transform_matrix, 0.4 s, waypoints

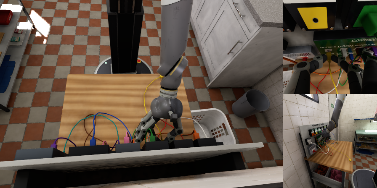R 751 46 958, 68 -10 -73, -18 -98 -3, 10, tips 0 -20 176, 30 96 175, 0 13 177, -30 94 176. Camera 862 -120 1565, -45 17 -88, 16 98 11
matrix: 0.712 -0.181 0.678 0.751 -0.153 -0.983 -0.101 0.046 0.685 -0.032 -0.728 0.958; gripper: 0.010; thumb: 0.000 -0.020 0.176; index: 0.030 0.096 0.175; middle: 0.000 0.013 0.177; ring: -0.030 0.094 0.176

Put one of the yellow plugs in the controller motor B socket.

matrix: 0.713 -0.176 0.679 0.758 -0.151 -0.984 -0.097 0.046 0.685 -0.034 -0.728 0.958; gripper: 0.000; thumb: 0.000 -0.001 0.167; index: 0.030 0.095 0.176; middle: 0.000 -0.014 0.164; ring: -0.030 0.095 0.176
